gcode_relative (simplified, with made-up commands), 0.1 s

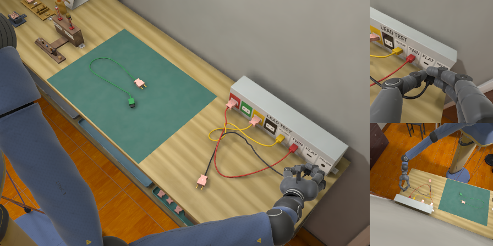R 67 -1073 97, 72 -49 -48, -41 -87 27, 5, tips 0 -22 178, 15 -2 169, -15 15 175. Base. Camera -529 -654 1261, 56 -1 -83, -2 -100 0

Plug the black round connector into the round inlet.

G91 G1 X3.0 Y-7.4 Z-7.9 A-0.1 B0.0 C-0.4 S0.0
